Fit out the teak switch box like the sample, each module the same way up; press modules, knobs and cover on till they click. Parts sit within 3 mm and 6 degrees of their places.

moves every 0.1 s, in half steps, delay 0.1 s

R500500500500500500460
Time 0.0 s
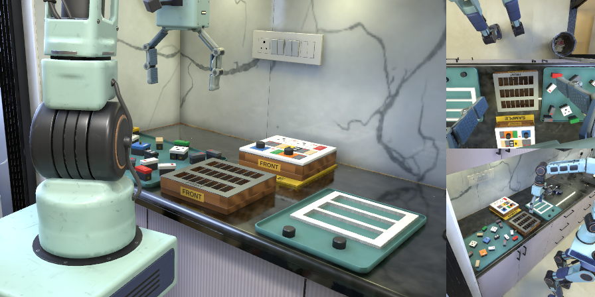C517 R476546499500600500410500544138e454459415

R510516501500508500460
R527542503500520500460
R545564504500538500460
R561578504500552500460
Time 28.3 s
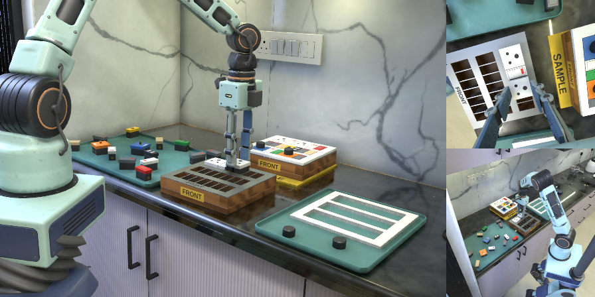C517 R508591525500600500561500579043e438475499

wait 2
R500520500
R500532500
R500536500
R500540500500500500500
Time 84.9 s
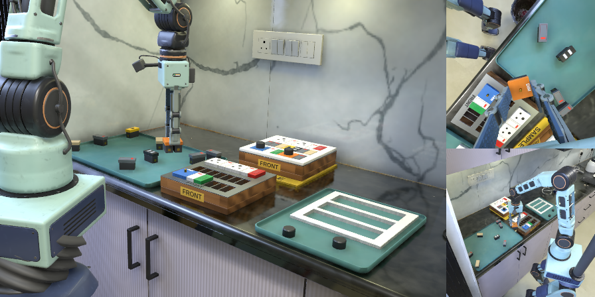C517 R469581532499600501481499598043e422462477

R576500403498582498500
R572500402498576498500
R565500411500564498500
R556500422500550498500
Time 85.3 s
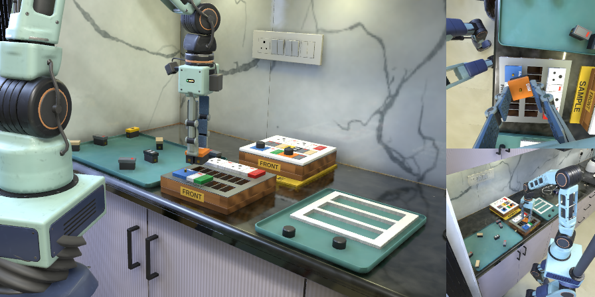C517 R485581511499600501539500592043e424461472

R548500433498538500500
R534500453498524500500
R516500480498510498500
hold
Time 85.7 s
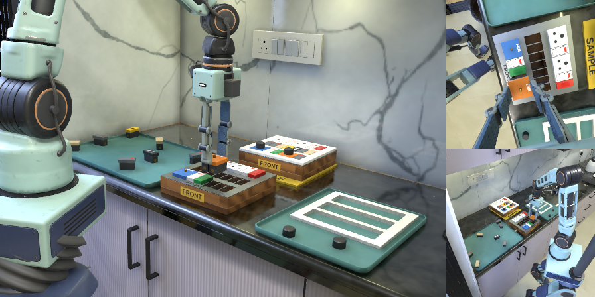C517 R494581499500600500561500579043e427461471

R498500500500500500500
hold
hold
R500510500
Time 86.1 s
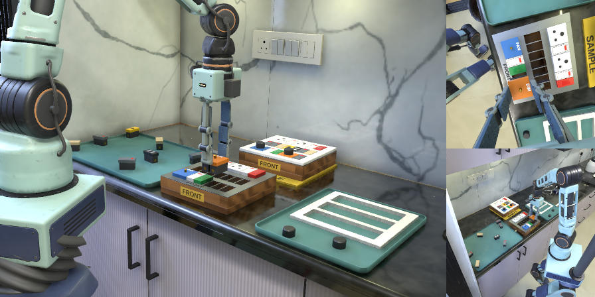C517 R494581499500600500561500579043e427461471

R502522500498500500500
R502526500
R502524500
R500522500
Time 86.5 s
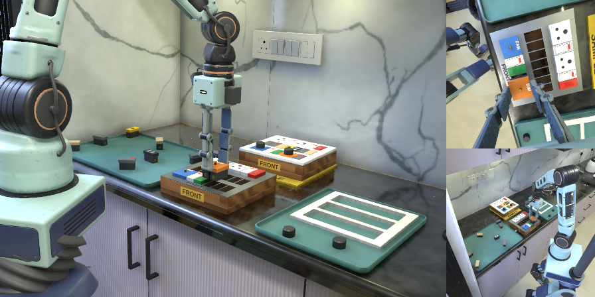C517 R494585499500600499561501579043e429462474

R500520502
R500516502
R500516500
R500516500
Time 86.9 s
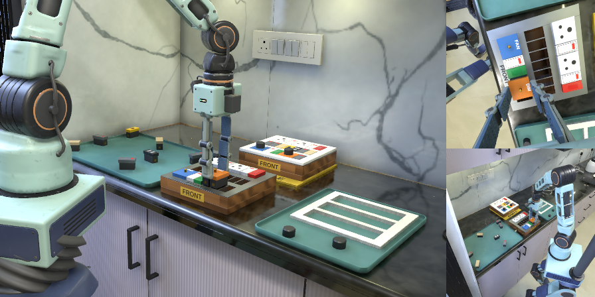C517 R494590499500600499561501579043e431463476

R500516500
hold
R500508500
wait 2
R500518500
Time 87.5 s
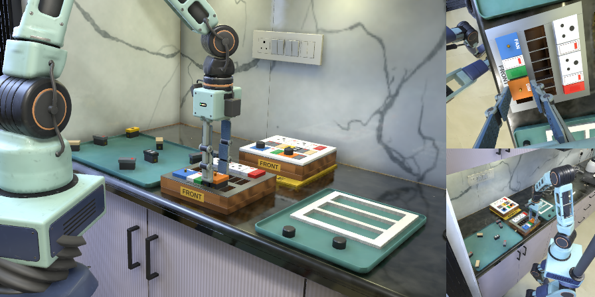C517 R494591499500600500561500579043e432463478

R500530500
R500534500
R500536500
R500540500
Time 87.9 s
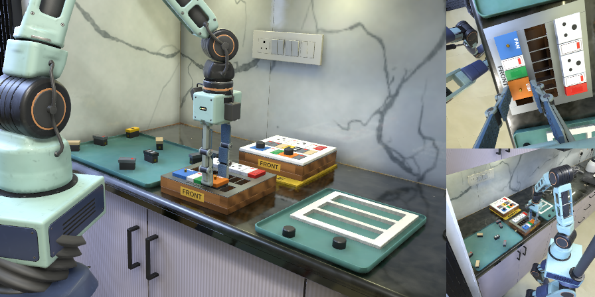C517 R494594499500600500561500579043e433464479

R500536500
R500530500
R498520500
R498512500
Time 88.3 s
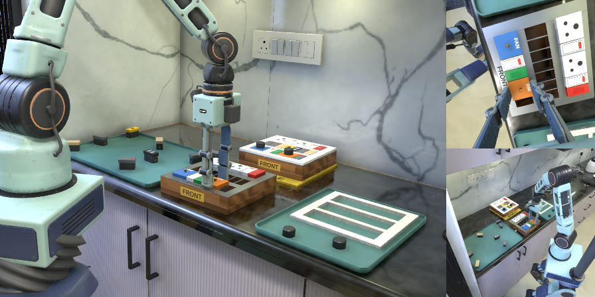C517 R494595499500600500561500579043e434465480

R500506500
R500504500
hold
hold
R500504500500500500513
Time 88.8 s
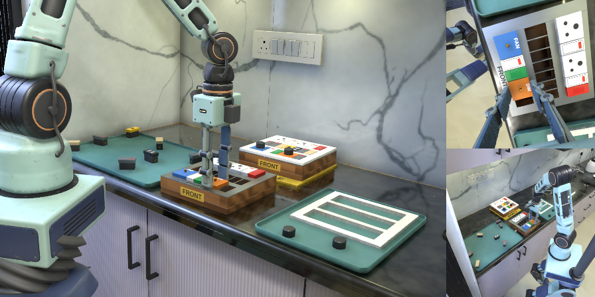C517 R494595499500600500561500579043e433464479

hold
hold
hold
hold
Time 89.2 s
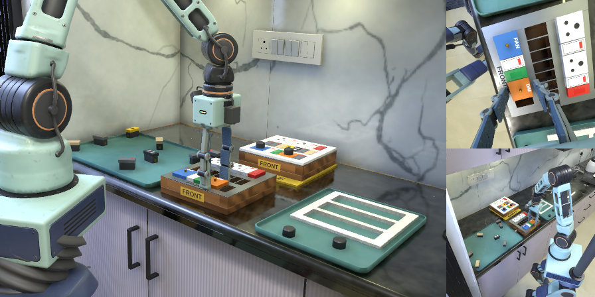C517 R494595499500600500561500579056e433464480

hold
R500484502500498500500
R499456504500492500500
R499440524500482500500
R499444557500470500500
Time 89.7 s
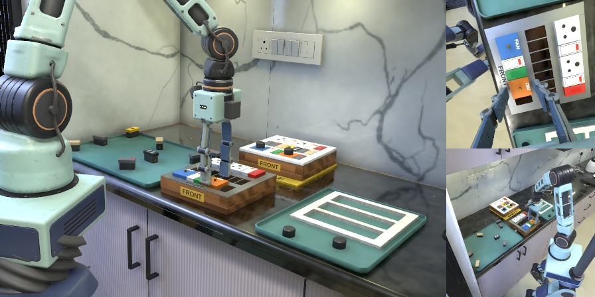C517 R494591499500600500559500581056e431463477

R501458589498454500500
R502476605498444500500
R501490615500436502500
R501498617502434502500
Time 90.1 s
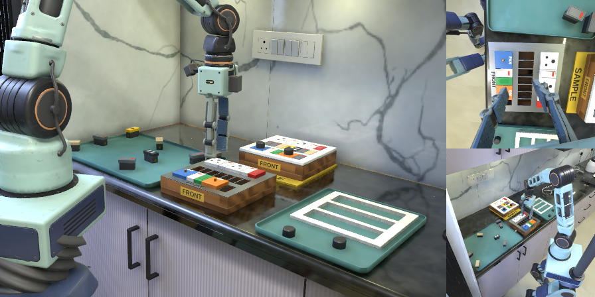C517 R494581516500600499531501595056e430464480

R501502615502432500500
R501502615502430500500
R501500617502430500500
R501500617502434500500
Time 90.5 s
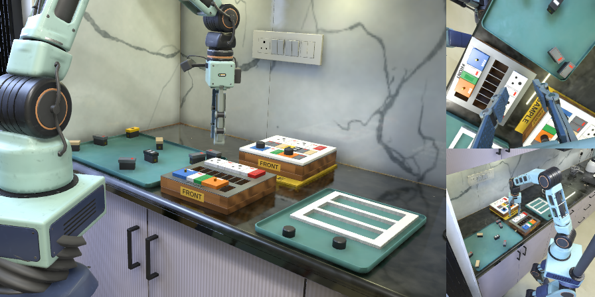C517 R495581541500600499479501598056e435470492

R500500611502442500500
R499500601502450500500
R499502587502460500500
R500500575502470500500
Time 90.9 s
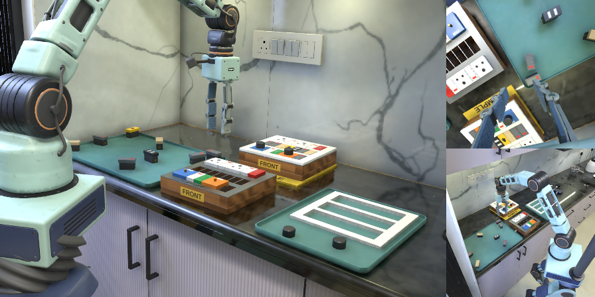C517 R495581566499600499439501579056e441479505

R501500552502482500500
R501500522
R501500504
R500500500502500500500
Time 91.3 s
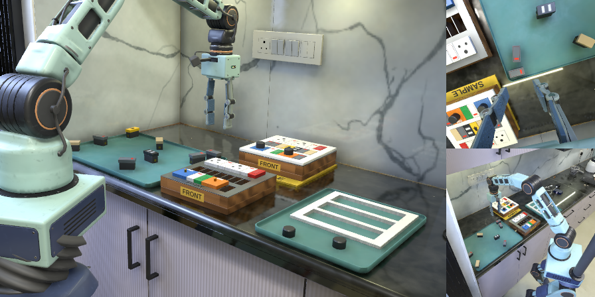C517 R495581577499600499427500569056e443485511

hold
hold
R494524485500496500500
R486548474500494500500
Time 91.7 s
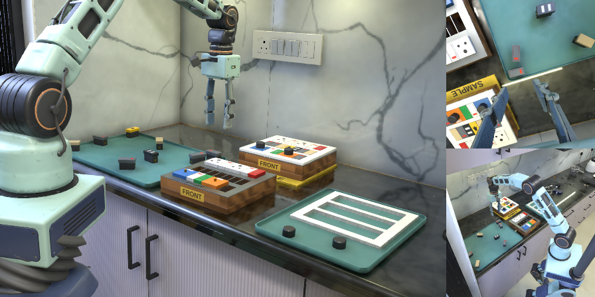C517 R495581577500600500427500569056e443485511

R487556477500494500500
R492554487
R497548494
R500538498
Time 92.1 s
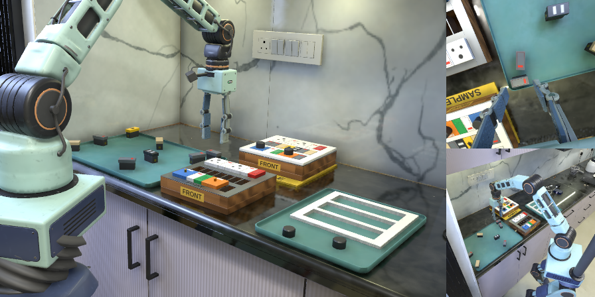C517 R492592573500600500425500566056e443485510

R500528500
R500522500
hold
R500502500
